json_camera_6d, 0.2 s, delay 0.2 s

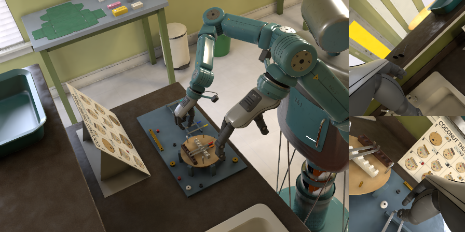R 48 41 1511, 13 72 68, -88 39 -25, 4, tips 15 33 124, 15 60 126, 7 43 74. L 151 56 812, 13 72 68, 89 -39 24, 96, tips 15 12 123, 21 -106 124, 4 -106 125. Base. Camera 1137, -13 -72 -68
{"right": {"position": [0.048, 0.041, 1.511], "rotation": [0.448, 0.571, -0.688, -0.885, 0.392, -0.251], "gripper": 0.004, "thumb": [0.015, 0.033, 0.124], "index": [0.015, 0.060, 0.126], "middle": [0.007, 0.043, 0.074]}, "left": {"position": [0.151, 0.056, 0.812], "rotation": [-0.443, -0.575, 0.688, 0.887, -0.391, 0.244], "gripper": 0.096, "thumb": [0.015, 0.012, 0.123], "index": [0.021, -0.106, 0.124], "middle": [0.004, -0.106, 0.125]}, "base": [0.000, 0.000, 0.000]}

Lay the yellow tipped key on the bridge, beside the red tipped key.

{"right": {"position": [0.051, 0.062, 1.531], "rotation": [0.448, 0.571, -0.688, -0.885, 0.392, -0.251], "gripper": 0.004, "thumb": [0.015, 0.033, 0.124], "index": [0.015, 0.060, 0.126], "middle": [0.007, 0.043, 0.074]}, "left": {"position": [0.150, 0.055, 0.812], "rotation": [-0.443, -0.575, 0.688, 0.887, -0.390, 0.245], "gripper": 0.096, "thumb": [0.015, 0.012, 0.123], "index": [0.021, -0.106, 0.124], "middle": [0.004, -0.106, 0.125]}, "base": [0.000, 0.000, 0.000]}
